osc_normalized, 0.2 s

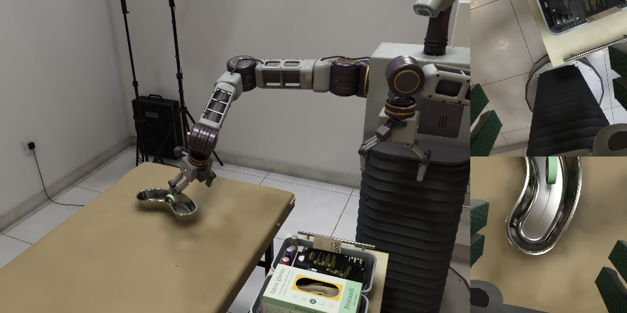R 447 -642 841, -17 -39 -91, -91 40 0, 112. L 507 -31 1064, 0 0 -100, 0 -100 0, 112. Camera 1483 61 1596, -79 -41 -46, -44 90 -4

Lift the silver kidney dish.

[-0.021, -0.062, -0.025, 0.000, 0.000, 0.000, -1.00, 0.000, 0.000, 0.000, 0.000, 0.000, 0.000, -1.00]
